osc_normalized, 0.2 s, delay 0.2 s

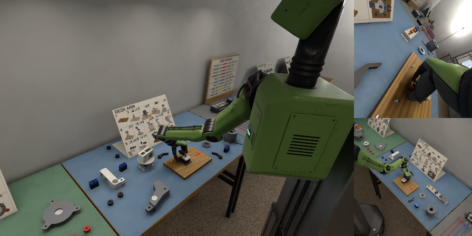R 332 -510 34, -22 17 -96, -61 -79 0, 21, tips 15 22 124, 15 72 126, 6 44 74, -10 40 66. Base. Camera 296 510 826, 6 -88 -46, -99 -10 6

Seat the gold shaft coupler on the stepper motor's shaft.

[0.000, 0.000, 0.000, 0.000, 0.000, 0.000, 0.85, 0.001, 0.020, 0.000, 0.001, -0.029, 0.001, 0.000, 0.000, 0.000, 0.000, 0.000, 0.000, 0.000, 0.000, 0.000]
